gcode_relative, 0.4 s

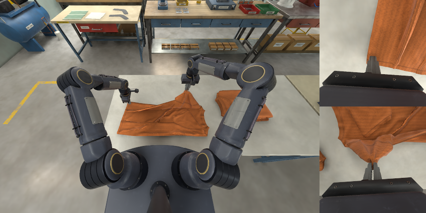R 578 -200 969, 0 0 -100, 0 100 0, 5. L 552 254 822, 0 0 -100, -100 0 0, 0. Base. Head 0 58. Camera 43 0 1578, 53 0 -85, 0 -100 0

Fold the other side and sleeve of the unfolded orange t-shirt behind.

T1 G91 G1 X0.0 Y0.0 Z0.0 A0.0 B0.0 C0.0 S0.0
T2 G91 G1 X-0.2 Y-0.1 Z-3.3 A0.0 B0.0 C0.0 S0.3
